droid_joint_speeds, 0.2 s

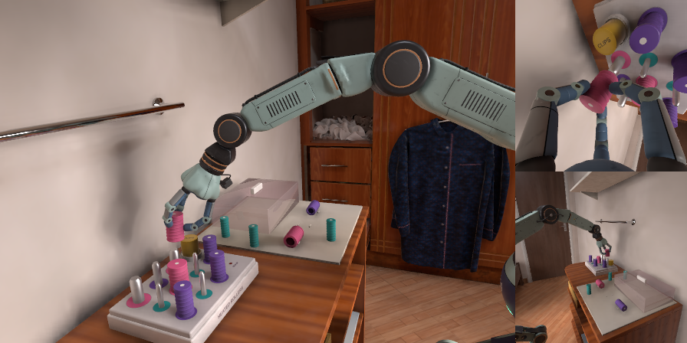R joints -17 44 59 1 32 -122, 728 245 168, 53 22 -82, -67 71 -24, 36, tips 0 -28 147, 19 11 145, -24 15 146. Torso joints 149. Base. Camera 223 850 486, 42 -87 -27, -91 -42 -7

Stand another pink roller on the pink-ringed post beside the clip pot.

[-0.06, 0.12, -0.16, -0.04, -0.02, -0.06, 0.76, 0.000, -0.006, 0.002, 0.010, 0.001, -0.001, -0.006, 0.010, 0.001, 0.000, 0.000, 0.000, 0.00]
